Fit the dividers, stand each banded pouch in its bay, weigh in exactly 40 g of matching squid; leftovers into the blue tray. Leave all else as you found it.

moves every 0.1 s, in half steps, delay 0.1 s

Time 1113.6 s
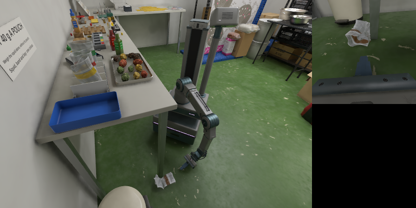C541 R554799382421539453449500586000e599689417

hold
hold
hold
hold
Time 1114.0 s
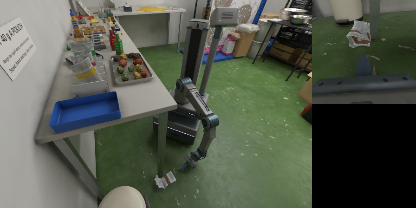C541 R554799382421539453449500586000e599689417

R471502483495506493500
R443504465487512487500
R420506451482516480500
R414508448482516478500
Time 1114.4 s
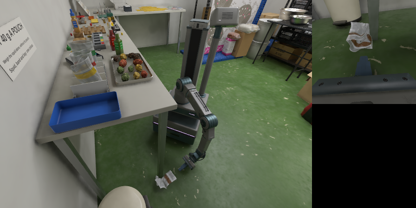C541 R549800378421541455453506588000e595689416

R414510448487512485500
R422512455e437514488
R433514462498502498500
R443510467498500498540
